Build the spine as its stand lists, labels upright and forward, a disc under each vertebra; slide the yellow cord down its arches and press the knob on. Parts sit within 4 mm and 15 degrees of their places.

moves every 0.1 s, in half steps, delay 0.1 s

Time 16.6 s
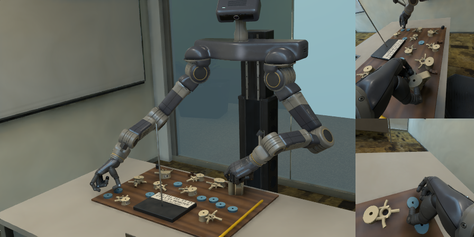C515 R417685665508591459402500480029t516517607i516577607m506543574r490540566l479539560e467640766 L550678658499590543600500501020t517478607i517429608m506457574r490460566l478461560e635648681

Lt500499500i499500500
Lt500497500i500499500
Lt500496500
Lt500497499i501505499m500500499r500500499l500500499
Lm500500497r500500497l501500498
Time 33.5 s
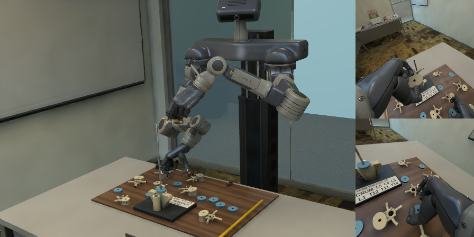C515 R487678680498591458400500506029t516516607i516577607m506543574r490540566l479540559e481651766 L491604640471591531572500569018t516477607i517432608m506455563r490457556l478458551e596596632

R510534523500506500500 L432470468
R506524511 L444486466
R503512504 L461498472
L477502481
L491502491
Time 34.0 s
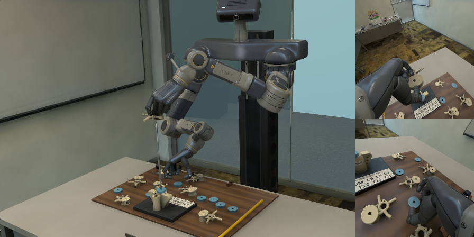C515 R489685684496591458401500511029t516516607i516577607m506543574r490540566l479540559e485653772 L475599632471591531571499570018t516477607i517432608m506455563r490457556l478458551e580588634

R502498502
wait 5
L502498502
hold
hold
R500508502 L502502500498498500500
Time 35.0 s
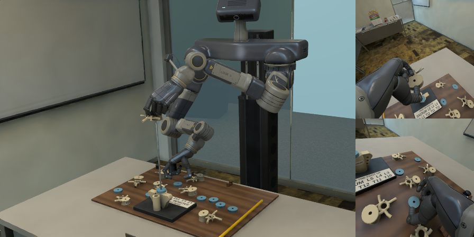C515 R489685684496591458401500510029t516516607i516577607m506543574r490540566l479540559e485653771 L474599631470591530571500570018t516477607i517432608m506455563r490457556l478458551e579589635

R500518502 L502506498
R500524502 L502508498
R500526502 L502508500
R500520502 L500510502
R502512502t500504499i500496500 L501512504
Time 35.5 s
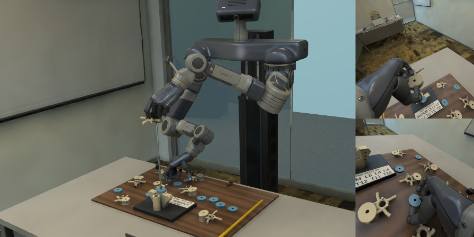C515 R489690684496591458401500510029t516516607i516577607m506543574r490540566l479540559e485653773 L474601630470591529571500571018t516477607i517432608m506455563r490457556l478458551e579590635

R502508502t501505499i501495500 L503518504e502510500
R500506502t501506499 L502528502e508512499
R500504502i500495500 L502546502e512526500
Rt500503500 L502564502e512540502
Ri500495500 L502582502e513550504
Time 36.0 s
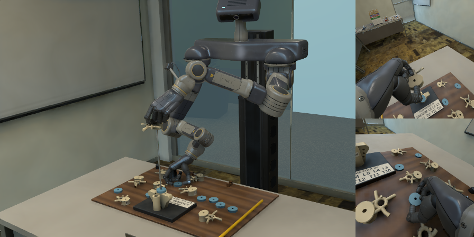C515 R489692684496590458401500511022t517521606i517573607m506543574r490540566l479540559e486653773 L474608630470591529571500571018t516477607i517432608m506455563r490457556l478458551e581594634

Ri501496501 L502594502e513552506
Rt499503500i500498500 L502600502e513552508
Ri500497499m500500499r500500499 L502600502
Rt500508498i501493497m500500497r500500497l500500498 L502600502
R502500502t500512496i502489495 L502600502
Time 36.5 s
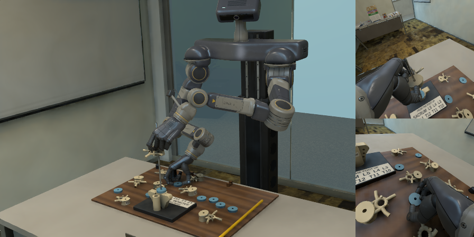C515 R489692684496590458401500510019t517522606i517570607m506544574r490540566l479540559e486653773 L474634631470591530571500571018t517476607i517432608m506455563r490457556l478458551e585608636

R500488502i502490496m500500497r500500497l501500497 L502598502e507546517
R500474500t501513497i502488496m500500497r500500497e494496489 L502592502e504538515
R499456494t501508498i501491497m500500497l501501498 L502574502e502532516
R498440488500498502500t501505499i500494499m500500497r500500497l500500498 L502558502t501491496i502510496e496524513
R495426481500494502500m500500497l500500498 L502538502t500497499i500504499
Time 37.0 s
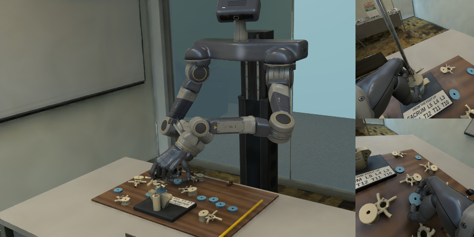C515 R489687683496591458401500511018t517524606i517569607m506544569r490540562l479540556e485653771 L474659631470591530571500571018t517476607i517432608m506455563r490457556l478458551e587620641

R491414471500490500500m500500497r500501497l500500498e477484455 L502522502t500501500i500499500
R490408463500488500500i501494498m500500497r500501497l500501498e466474440 L500510502t500503500i500498500
R490406459500488500500e463464433 Lt500504500i500497500
R489406457498488500500m500501498r500501498l500501498e463458431 Lt499505500i499496500
R489404455498488500500m500501498e467454432 L502496500t499505500i499492499m500501505r500502504l501502502
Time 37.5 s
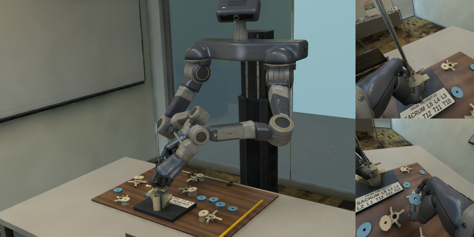C515 R486663675499591458400500502018t517524607i517569608m506544565r490541558l478541553e478647758 L474666631470591529571500571021t517479607i517430608m506455563r490457556l478458551e587623642

R489404455500488500500t501506498i501493497r500501499e471448432 L504486499i499494499m500502507l500501503
R489406457500488500500t501505498i501494497r500501499l500501499e474444435 L508476497m500502508r500502507l501502505
R489406457498488500500e477442441 L518468485m500500506r500500504l500501503
R489406457498488500500r499501499e481438442 L534466474m500499504r500500504l500500502
R489406457500488500500i501494498r499501499e483436446 L560478484502506502500l500500502
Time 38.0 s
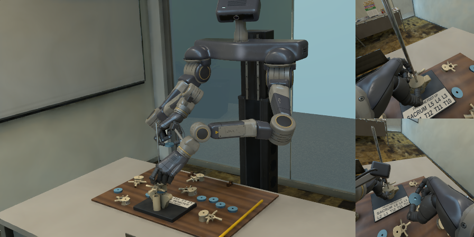C515 R483637662504591458400500490018t518524606i517569607m506545563r490542556l478542551e470633739 L476662629470591529571500571029t516484607i516423607m506457571r490459562l478460556e589621641

R489406455500490500500e488434449 L580496506502514502500t499503503i499497504r500500502
R489406453498490500500e493432453 L579508540502518502500t499505506i499494508m500500501r500500502
R488412449498488500500e495432458 L566514571505520503500i499495507l500500502
R483424442500488500500 L541518593505522503500r500501501
R479440432498490500500t500506498 L514518603504522501500t500502502r500501501
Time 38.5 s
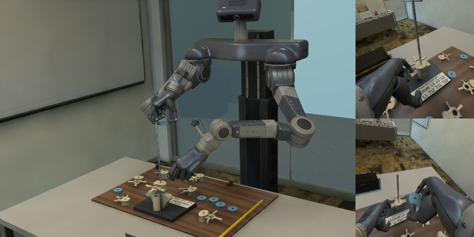C515 R480612648509591459402500479018t518524606i517569608m506545563r489543556l478542551e467614725 L494661634472589535579501562036t515488612i515417614m506456574r490459565l478460558e607626643

R479464432498492500500t500507498i501492497 L490518605504520499500t500501501l501501501e492520511
R483486440498492500500t500508498i501491497 L476518605504520501500e475514506
R487498455t501510497i502490496 L467516602504520501500e462512506
R491502471498498500500t501511496i502489495 L463514601504520501500e455512507
R494504489t501510497i502490496 L461516603504520501500e451510508
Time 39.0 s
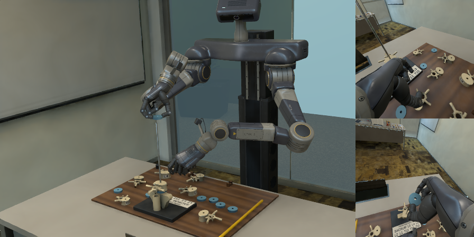C515 R475603631512591460404501472018t517524607i517569608m506545563r489543556l478542551e470603717 L491666665479587544590500544038t515490614i515417615m506456574r490460566l479461560e602633648

Rt501506498i501494498r500501500 L463516603505520503500e447510508
R500500502t501505498 L463516601505520503500e445508511
L463516599504520501500
L465520597504520501500
L468526590504518501500
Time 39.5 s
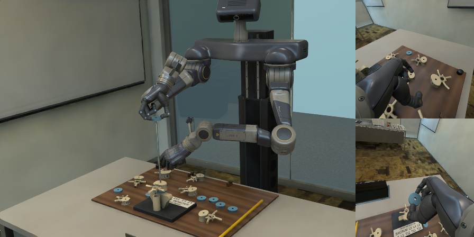C515 R475604629512591459404500471018t518524606i517569608m506545563r490543556l478542551e470603717 L482670691486585550596500527038t515490614i515417615m506456574r490460566l479461560e590635650

L473532573502514502500
L480536554502512502500e466504515
L490532530e481502511
L498526512
L501516504
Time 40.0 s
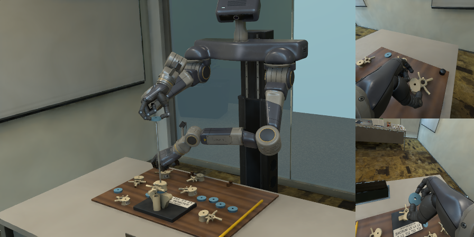C515 R475604629512591459404500471018t518524606i517569608m506545563r490543556l478542551e470603717 L476680708492584554599500515038t515490614i515417615m506456574r490460566l479461560e579637656

hold
hold
L502498502
L502500502
R501504504 L502508502
R501508504 L500518500
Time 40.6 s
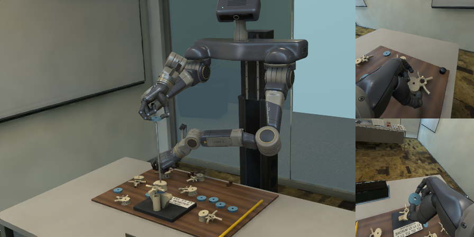C515 R475604629512591459404500471018t518524606i517569608m506545563r490543556l478542551e470603717 L476681709492584554599500515038t515490614i515417615m506456574r490460566l479461560e579637656

R500510502 L500524500
R500510502 L502524502
R502510502 L502518502
R502512502 L500512502t501497496i501504494
R500522502 L500506502t501495493i501505492
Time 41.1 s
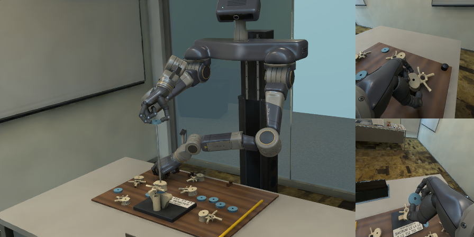C515 R475607630512591459404500471018t518524606i517569608m506545563r490543556l478542551e470606718 L476687708492584554599500515037t515489613i515418614m506457574r490460566l479461560e580639658

R500534502 L502504502t501495494
R500554502 Lt501496496i501504497
R502572502e497540521 Lt501495499i501505500
R502590502 Lt501495499i500501500
R500600502 Lt500498500
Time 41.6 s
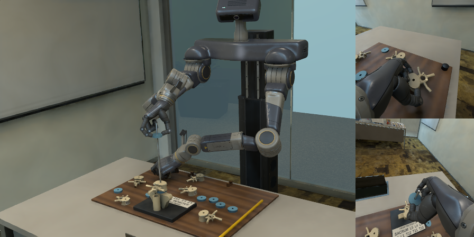C515 R475622630512591459404500471018t518524606i517569608m506545563r490543556l478542551e470613722 L475687708492584554599500515028t516483607i516423608m506457573r490460566l479461560e580640658

R501604504 Lt500496499i501505498m500499500r500500499l500500499
R503604504e511550531 Lt500491498i502511497m500500497r500500497l500500497
R502602502e511542529 Lt500487497i502514496l501500497
R500596502e512538524 Lt501488497m500500497r500500497
R500582502 Lt501487496i502513496m500500497r500500497l501499497
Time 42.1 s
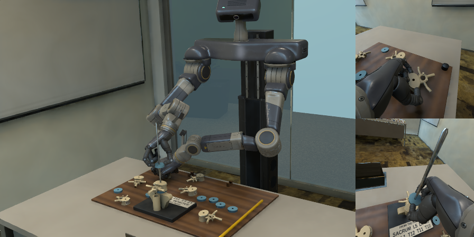C515 R475653630513591459404500471018t518524606i517569608m506545563r490543556l478542551e473630731 L475688709492584554599500515026t516481607i516424607m506456570r491460563l479461557e580640658

R502562502t500504499i500496499 Lm500500497
R500542502t500501500i500498500 Lm500500497r500500497
R502524502t500499500i500501500 Lm500500497r500500497l500500498
R500510502t500498500i500502500
Rt500496500i500503499 L502500500m500500497r499499497l500500498
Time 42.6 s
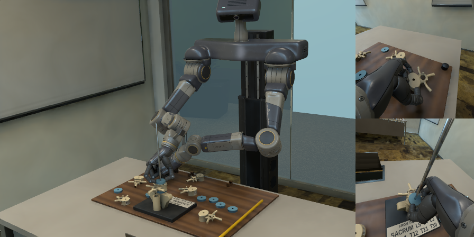C515 R475664630512590459404500471020t518523607i517570608m506545563r490543556l478542551e476634734 L476688708492584554599500515026t517481607i517424607m506456566r491460559l479460553e580640658

Rt499495500i500504500 L502490500
R500498502t498493500i499508500m500499505r500498504l501498503 L502476498500498500500
R501490504t499496500i499508500m500498507r500499503l501497504 L499460492500494500500m500499499r500499499l500499499e502488488
R501478506t499498500i499505500m500499509r500498507l500498504 L500452488500490500500e504488487
R495468521i499500500m500500506r500500504l501498503 L503448483500480500500e511498494
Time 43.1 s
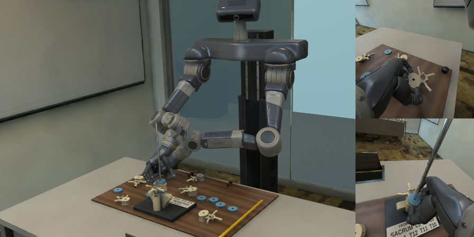C515 R475663630512591459404500471030t516516607i516579608m506543568r490542559l478540554e475634734 L475682707490584554598500518026t517481607i517424607m506456563r490459557l479460552e580639657

R488466538500498502500i500498500m500501504r500499503l501498503 L505446477500470500500r500499499l500499499e516508501
R474480557500488500500r500500502l501499503 L502444473500466500500e513512506
R460498569500478500500r500500502 L501444469500464500500e507510507
R446514569500470500500m500500501r500500502e476524593 L501446467500462500500r499498499
R437524564500466500500r500500502l500500501e480518592 L500446464500462500500
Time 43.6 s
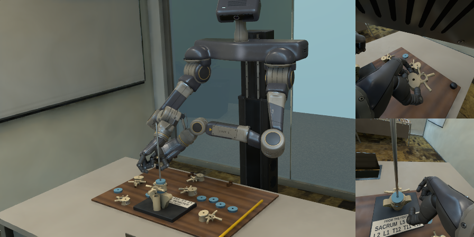C515 R468658644516591461408500461029t516516607i516577607m506544573r490541564l479538558e471637745 L475667699475584549589500546026t517481607i517424607m506455563r490458556l478458551e584640657

R430528559500464500500e485512587 L500446464500464500500
R430530557500464500500r500499501l500501501e488504577 L503448465500464500500
R430532556500464500500r500499501 L503448465500464500500
R430532556500464500500 L502446463500464500500
R430532556500464500500 L502446463500464500500
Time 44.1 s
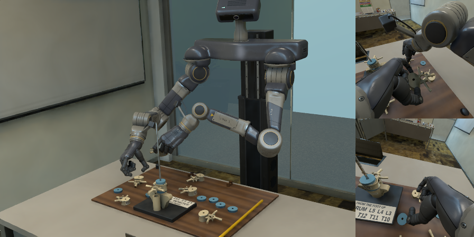C515 R449667660529590469426500432029t516516607i516577607m506544574r490540566l478539559e467640768 L475653688459584537567500574026t517481607i517424607m506455563r490457556l478458551e581640659

R429534554500464500500 L503448465500464500500
R435536551500464500500 L502448463498464500500e460472492
R444540545500466502500 L502446463498464498500e458468490
R457540535500472502500 L502446463500464500500e457466495
R471540525500478500500 L502448463500464500500
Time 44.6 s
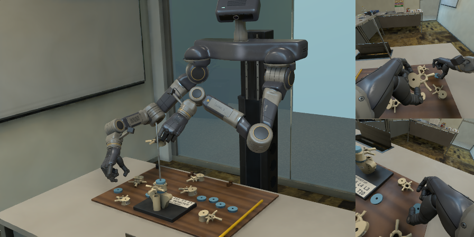C515 R431678674537591479451500413029t516516607i516577608m506544574r490540566l478539559e463636775 L474638677450584520538500593026t517481607i517424607m506455563r490457556l478458551e571634657

R486534514500486500500 L502448461500464500500
R497526507 L502448463500464500500
R502512502 L502446463500462500500
L503446465500462500500
L503446465500464500500e460454500
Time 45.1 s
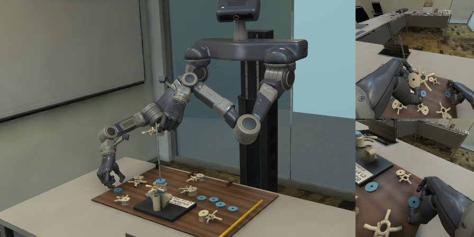C515 R428685677539590483459500409029t516516607i516577608m506544574r490540566l478539559e463636773 L474624666445584502503500600026t517481607i517424607m506455563r490457556l478458551e559625658

L502448463500464500500e464452500
R502498502 L501450467500468500500e470438490
L501456469498470500500e488394461
L503458465498468498500e499368454
L505456457500466500500e501370469
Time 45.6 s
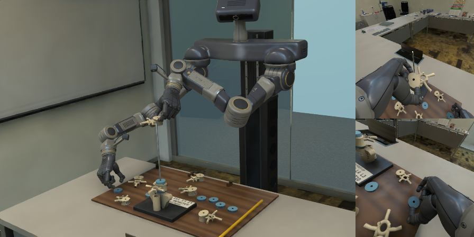C515 R427685677539590483459500409029t516516607i516577608m506544574r490540566l478539559e463636773 L473611656448584484472501596026t517481607i517424607m506455563r490457556l478458551e551606654

L505456455502464500500e495394491
R502498500 L504460449502464500500e489416508
L502468447500464500500e490434514
L502476445500466500500e487456518
L502484447500470500500
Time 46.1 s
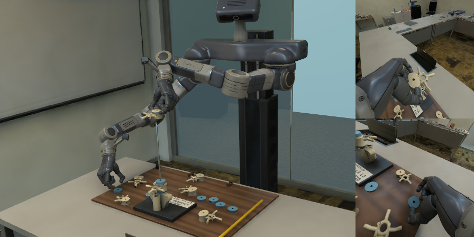C515 R427685677539590483459500409029t516516607i516577608m506544574r490540566l478539559e463636773 L474600640458584466438500579026t517481607i517424607m506455563r490457556l478458551e548577653

L503494455500474500500
L503498465498480500500
L504502473498488500500
L503502481500494502500
L505500491
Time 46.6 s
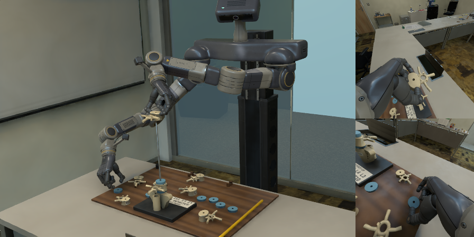C515 R427685677539590483459500409029t516516607i516577608m506544574r490540566l478539559e463636773 L474600630464584460426500568026t517481607i517424607m506455563r490457556l478458551e546576657

hold
L504498501498500500500
hold
hold
hold
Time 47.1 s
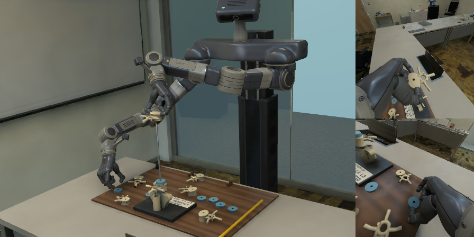C515 R428685677539590483459500409029t516516607i516577608m506544574r490540566l478539559e463636773 L474600630463584459426500567026t517481607i517424607m506455563r490457556l478458551e546576656

hold
R504496499
hold
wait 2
R502508502 L504504499
R502518502 L504508497500498500500
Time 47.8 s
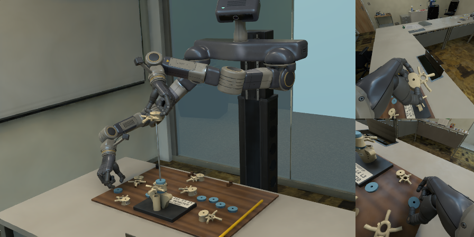C515 R428685677539590483459500409029t516516607i516577608m506544574r490540566l478539559e463636773 L474600630463584459426500567026t517481607i517424607m506455563r490457556l478458551e546576656

R502524500 L504510497
R502524500 L504510501
R502518500 L504510501
R504512501t500504500i500496500 L504512501
R504508501t501505500i501495500 L504520501t499488497
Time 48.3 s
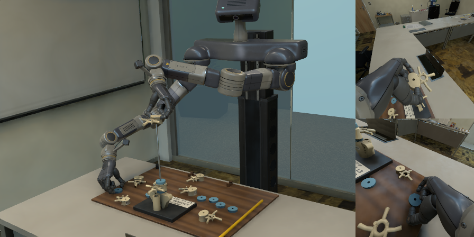C515 R428691677539590483459500409028t516517607i516577608m506544574r490540566l478539559e464638771 L474604629464584459425500567026t517481607i517424607m506455563r490457556l478458551e546579656

R502504502 L504532499
R502504500t500505500i500495500 L504550499e501526496
Ri500495500e498496498 L504568499e503532493
L504586501e503544495
Ri500495501 L504598501e504552497
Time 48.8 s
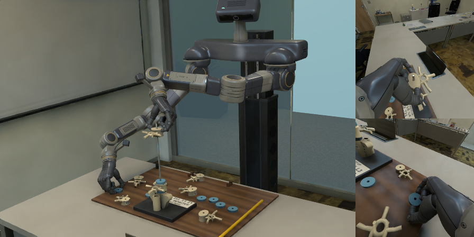C515 R427692677539590483459500409021t518520607i517570607m506544574r490540566l478539559e464637771 L474619629464584459425501567026t516481607i517424607m506455563r490457556l478458551e547587655

Ri500495500 L504604501e502556502
R504502501t499501499i500499499 L504606501e501556506
R506492501t499505498i501495497m500500498r500500498l501500499 L504602501e500556510
R506476499t500510497i502491496m500500497r500500497l501500497 L504594501e500548512
R507456495m500500497 L504578501e500538512
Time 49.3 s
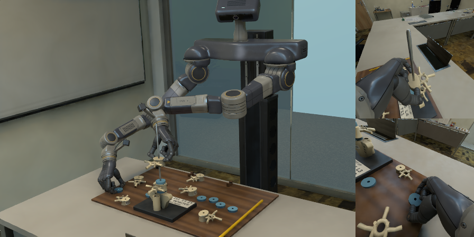C515 R428690676539590483459500409018t517522606i517568607m506544572r490540565l479539558e464637771 L474648629464584459425501567026t516481607i517424607m506455563r490457556l478458551e547601656

R513442492t500504499i501494498m500500497r500500497 L504562501t500490497i501510497e498530512
R522430484t500502499i500495498m500500497r500500497l501501498 L504542501t500497499i500504499
R529420475m500500497l501501498 L504524501t500501500i500499500
R534414470m500500497r500500497l500500498 L504510501t499502501i500498500
R537412466500502500500t500503499i501494498m500500497l500500498e476470490 Lt499504502i500497502
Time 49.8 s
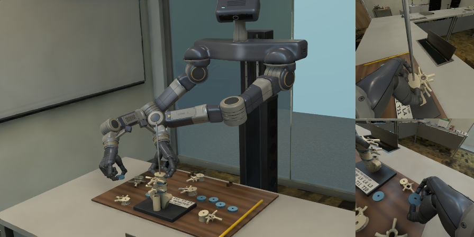C515 R433670671539591483459500409018t517523606i517568607m506544568r490540561l479540555e460633772 L474658629464584459425500567029t516483607i517423607m506455563r490457556l478458551e547606658

R541412463t500505498i501493497m500500497r500501497l500500498e475466486 Lt498504504i499496505
R541414463t501506498i502491497m500500497l500501498e476464477 L504496499t499507507i499494508m500501505r500502504l500501504
R541412463t500504498i501493497m500500497r500501498l500501498 L504488501t500505505i499496505m500502507l500501503
R541412463t500503499i501494498m500501498r500501498 L507478505t500503503m500501508r500502507l501502506
R541412463t500502499i500495498l500501499 L517470516m500500506l500500503
